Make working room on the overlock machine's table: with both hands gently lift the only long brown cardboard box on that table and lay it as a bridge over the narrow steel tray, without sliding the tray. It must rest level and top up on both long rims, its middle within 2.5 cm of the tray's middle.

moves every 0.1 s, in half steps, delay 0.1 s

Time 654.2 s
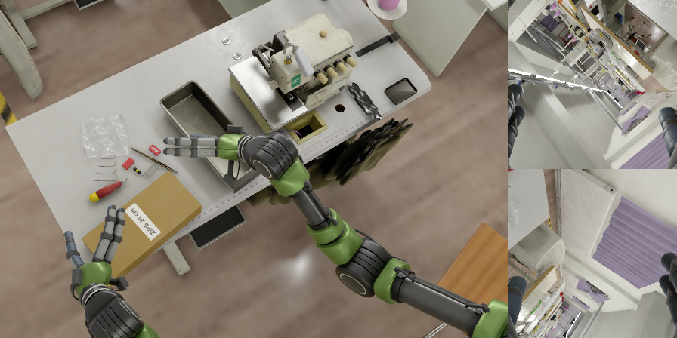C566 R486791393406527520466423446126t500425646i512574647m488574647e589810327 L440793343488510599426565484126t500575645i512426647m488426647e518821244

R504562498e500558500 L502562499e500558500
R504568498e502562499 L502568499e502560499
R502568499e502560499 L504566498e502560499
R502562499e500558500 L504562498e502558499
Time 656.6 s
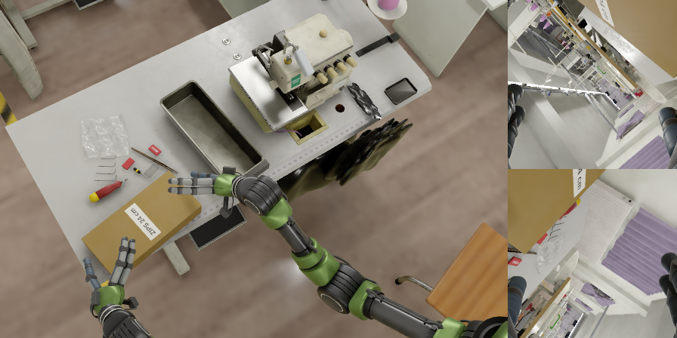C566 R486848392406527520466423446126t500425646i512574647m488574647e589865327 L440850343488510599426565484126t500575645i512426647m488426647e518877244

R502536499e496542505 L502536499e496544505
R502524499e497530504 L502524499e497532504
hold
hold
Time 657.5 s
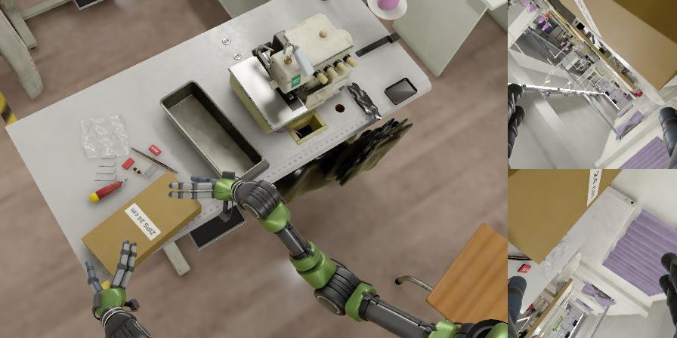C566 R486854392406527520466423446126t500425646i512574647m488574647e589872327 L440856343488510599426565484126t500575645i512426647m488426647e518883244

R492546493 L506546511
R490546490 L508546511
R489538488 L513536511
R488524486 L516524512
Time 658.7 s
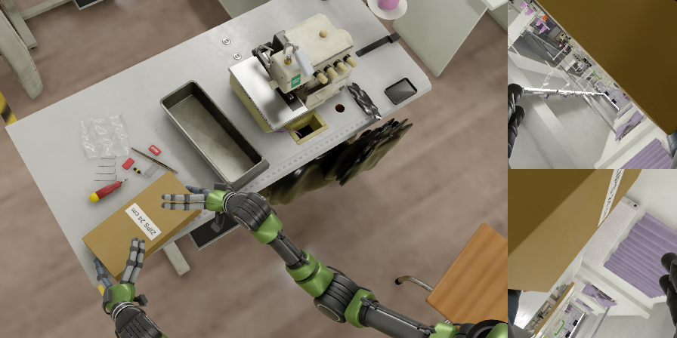C566 R481863388406528520466423446126t500421644i512574647m488574647e589875323 L444865348487511599425565484126t500579643i512426647m488426647e522886245

R497482495 L507480505t500493503
R498464496t500507503 L507462505t500491504
R501442497t500509504 L507442505t500490504
R503424501t500510504 L509424509t500489504
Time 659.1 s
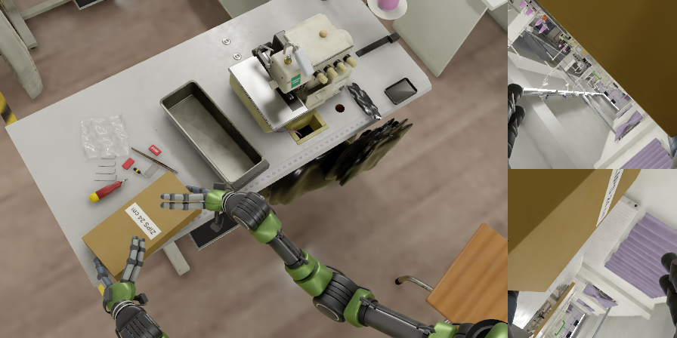C566 R481860388406528520465423446126t500420643i512574647m488574647e588873324 L444862348487511599426565483126t500580643i512426647m488426647e521885246

R507416505t500511505 L513418511
R507424510t500511505 L515424515t500489504
R507436510t500511505 L516438517t500489505
R506458506t500512504 L512458514
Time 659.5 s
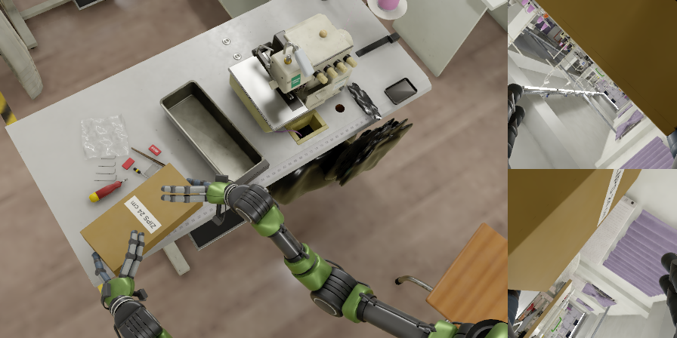C566 R482848390406528520465423446126t500422644i512574647m488574647e585867327 L445851349487511599426565483126t500577644i512426647m488426647e519880249

L510474510t500489505
Rt500511504
Rt500510504 Lt500488504
R496494493t500510504
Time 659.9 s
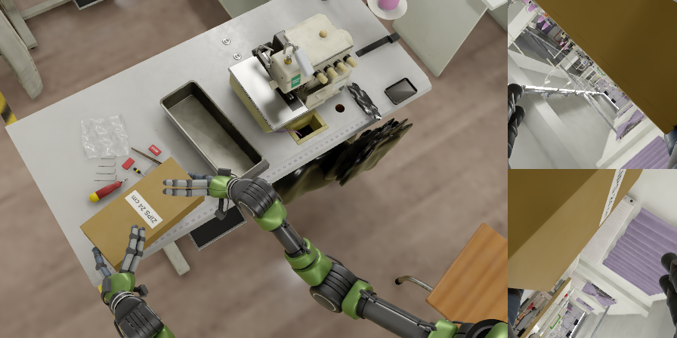C566 R483845391406528521465423446126t500424645i512574647m488574647e585866328 L445847350487511598426565483126t500577645i512426647m488426647e518879251

Rt500511504 Lt500488504
hold
R497492495 L509494509
R503486501499498503500 L515488515
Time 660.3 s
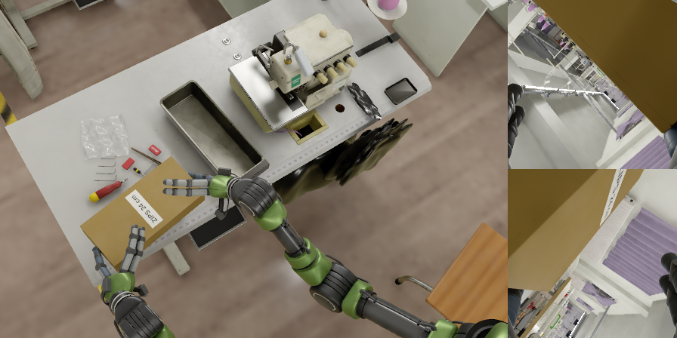C566 R483845391406528521465423446126t500424645i512574647m488574647e585866328 L445847350487511598426565483126t500575645i512426647m488426647e518879251

R509480513t500511504 L522480529504504498500
R520474528501500502500t500512504 L532474547504506498500
R531474545500502500500 L542472566503508501500
R544478561502502499500 L552476585503508501500
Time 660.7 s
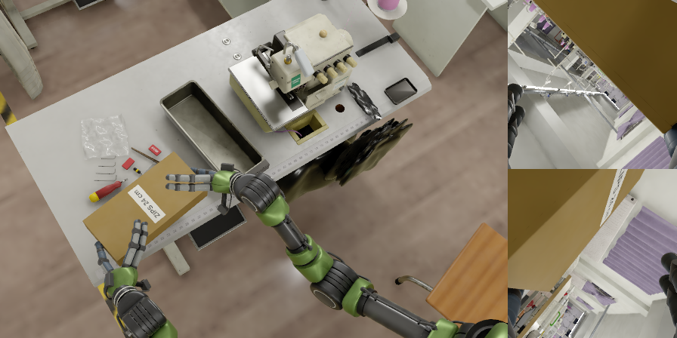C566 R486842396407529522464424446126t500425645i512574647m488574647e586864331 L448844356488511599425564483126t500576645i512426647m488426647e519877254

R553484574502502499500t500511504 L560484599501510502500
R559490584502504499500 L567490612503510501500t500488505
R562496591502504499500 L572494618502510504500
R566496594504504498500 L574496621504510503500
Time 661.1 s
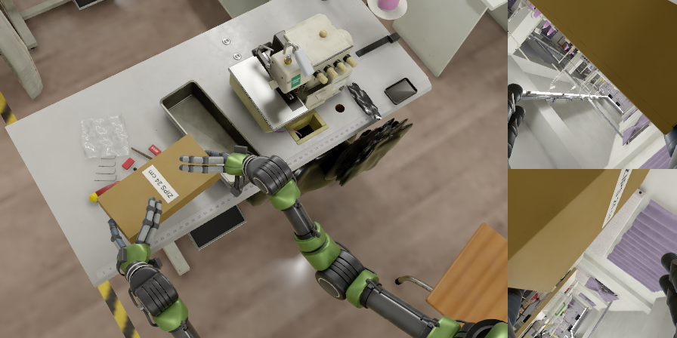C566 R496841410408531525460426445126t500425645i512574647m488574647e590861337 L457843372491511599423563486126t500576645i512426647m488426647e522871262

R567498596504504498500t500511505 L575496623504512503500
R567498596504504498500 L575496623504512503500
R566498594503504496500t500512505 L574496621502512504500t500487504
R564498595503504496500 L576498620502510504500
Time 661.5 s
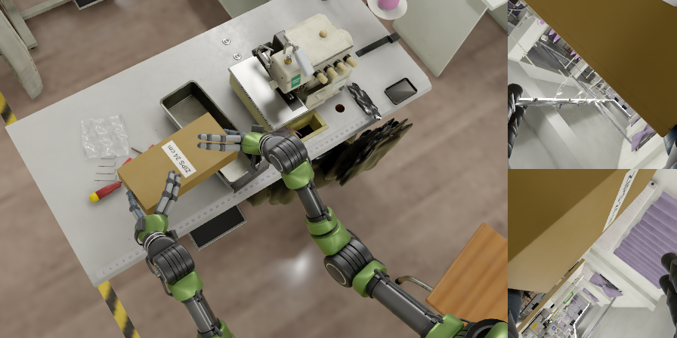C566 R507841426410533529456429445126t500424645i512574647m488574647e595858345 L467843391495511599421561489126t500575646i512426647m488426647e526864271

R562498591503504496500t500513505 L574498617501510502500
R560500586504504498500 L570498610503510501500
R551502575502504499500t500514504 L564500598503510501500
R541506560502502499500 L554504580
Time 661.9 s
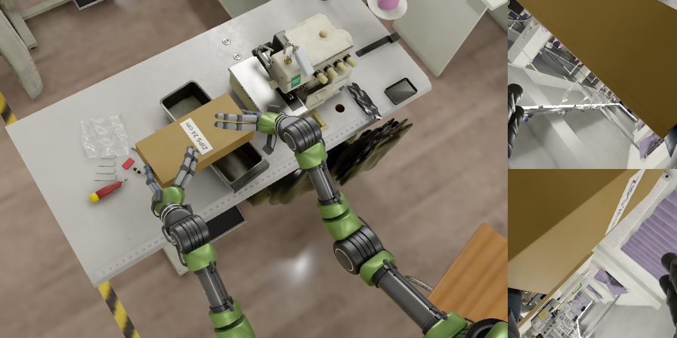C566 R518842442412535533452432444126t500424646i512574647m488574647e601853351 L477844408499511599419559492126t500575645i512426647m488426647e530852280

R528510544 L545510562503506501500
R519514531501500502500 L536514546502506499500
R512520518 L529518532
R505522509499500503500 L523520522
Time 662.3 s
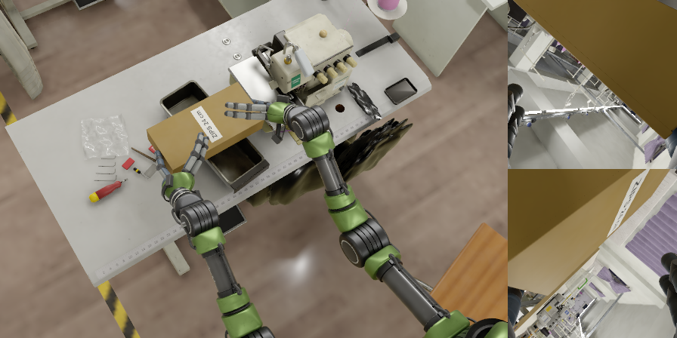C566 R523844449413536534450434444126t500425645i512574647m488574647e604851354 L482847417500512599419558493126t500575645i512426647m488426647e532843284

R499522503 L520520512504504498500
R496518497 L517518507
R494512494499498503500 L514512504
R493506490
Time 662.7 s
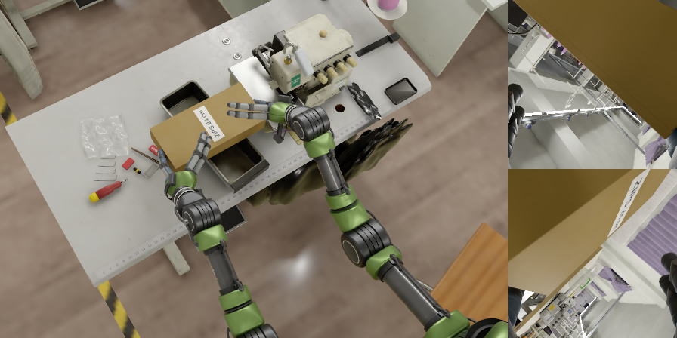C566 R525848451414536535450434445126t500425645i512574647m488574647e604853354 L483850418500511599419558494126t500575645i512426647m488426647e533842285

hold
Rt500511505
hold
hold
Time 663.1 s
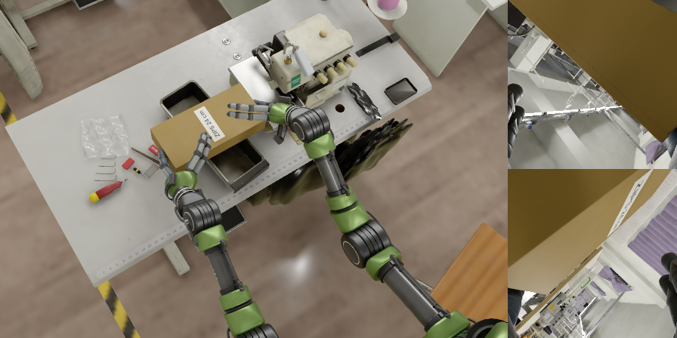C566 R525848450414536535449434444126t500425646i512574647m488574647e604853354 L483851418500511599418557494126t500575645i512426647m488426647e533842285

R498500496t500512504 L506496499
R504498500 L503496496t500489505
R509496504 L496494493
R512490505t500509503 L493490490t500490504
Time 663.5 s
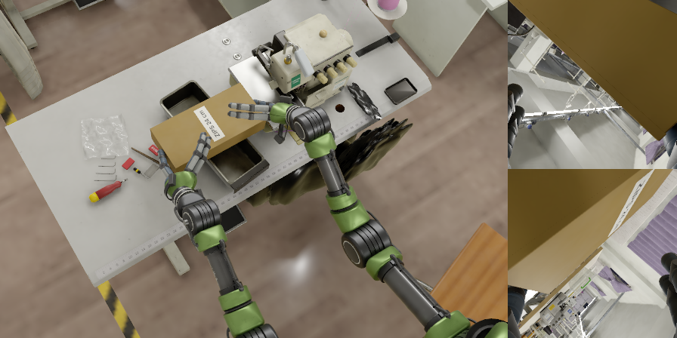C566 R526849451414536535450434444126t500429647i512574647m488574647e605853354 L482851418501511599419558494126t500573647i512426647m488426647e533842285

R511472503t500507502 L492472489
R512450501t500505501 L494448485t500494502
R511424487t500503501 L498422476t500497500
R512406471t500500499 L503406462t500499500
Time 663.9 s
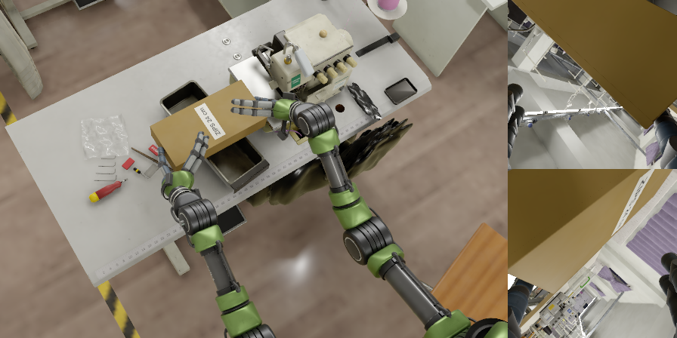C566 R527843452413536534451433444124t500433648i512574647m488574647e606850356 L481845417502510599419558495124t500567649i512426647m488426647e531842284

R513398448t500498499 L506400440t500502499
R513402427t500494498 L510404422t500506498
R513420423t500493498 L513420418t500507497
R511438428 L513438427t500506497
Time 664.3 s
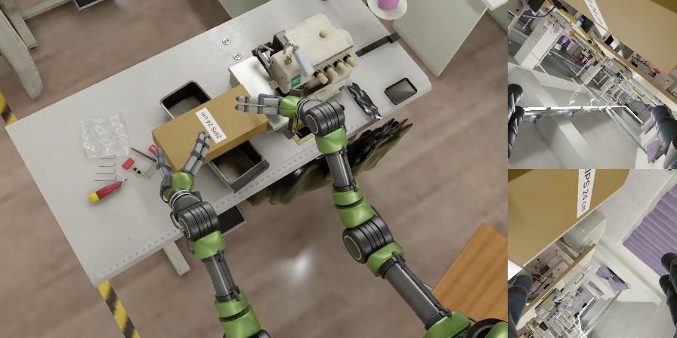C566 R529827442413535534451433444126t500428647i512574647m488574647e604850355 L482829406502510599419558495126t500571647i512426647m488426647e531850281

R510460447t500497499 L512460446500502500500
R506474465 L506476465
R503486480 L503488480t500501500
hold
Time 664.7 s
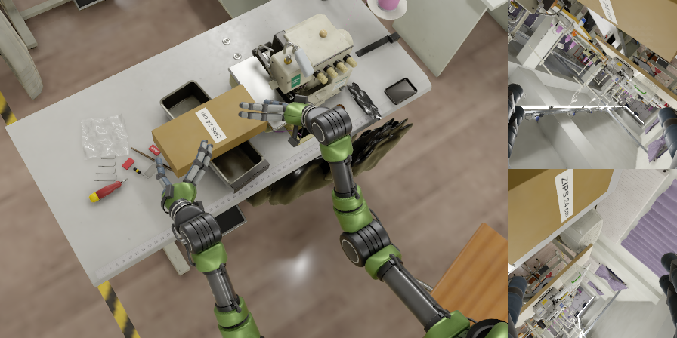C566 R531822436413535534451433445126t500425646i512574647m488574647e603851354 L483824400502510599419558496126t500575645i512426647m488426647e531853280

hold
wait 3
R500496496 L497498495
R497496495
hold
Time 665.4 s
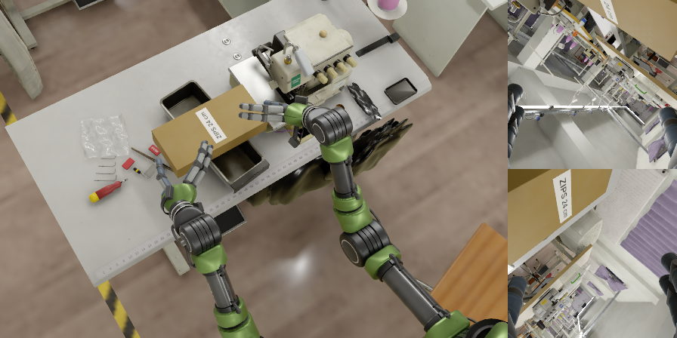C566 R531822435413535534451433444126t500425646i512574647m488574647e603851354 L483824399502510599419558496126t500575645i512426647m488426647e530854279

hold
hold
hold
hold
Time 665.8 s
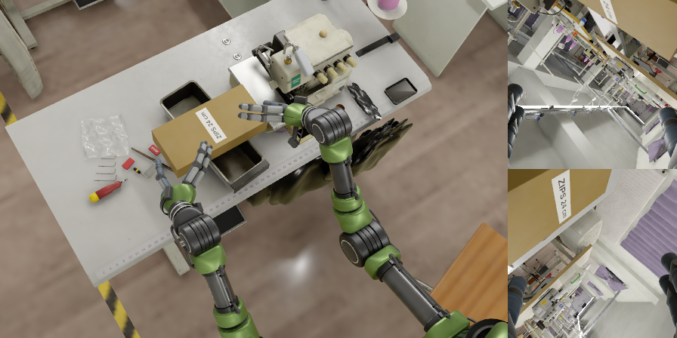C566 R530822435413535534451433444126t500425646i512574647m488574647e603851354 L483824399502510599419558496126t500575645i512426647m488426647e530854279

L500496496
hold
hold
hold
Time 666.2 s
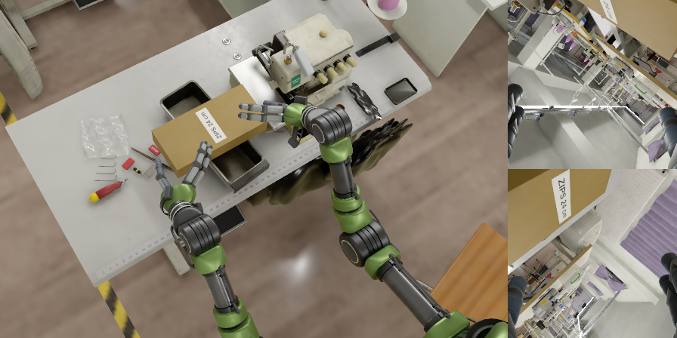C566 R530822435413535534451433444126t500425646i512574647m488574647e603851354 L483824399502510599419559496126t500575645i512426647m488426647e530854279

hold
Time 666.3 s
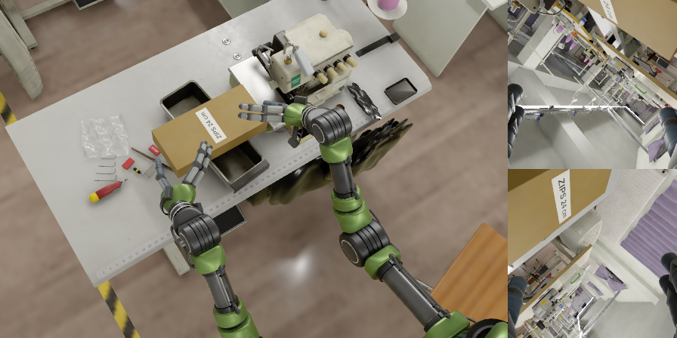C566 R530822435413535534451433444126t500425646i512574647m488574647e603851354 L483824399502510599419559496126t500575645i512426647m488426647e530854279

hold
hold
hold
hold
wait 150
done
